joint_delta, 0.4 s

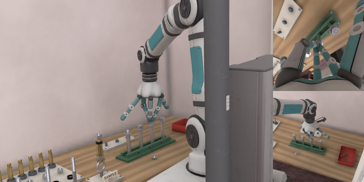R joints 27 0 118 0 61 167, 432 -191 946, 1 -1 -100, -97 24 -1, 1, tips 0 -13 145, 112 -37 129, 2 3 148, -8 -2 148, -112 -36 130. Torso joints 538. Camera -417 850 1337, 65 -73 -20, -76 -65 -5

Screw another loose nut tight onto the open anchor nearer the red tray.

R502512511502485410499t500501496i499501501m505505494r500509495l501501501
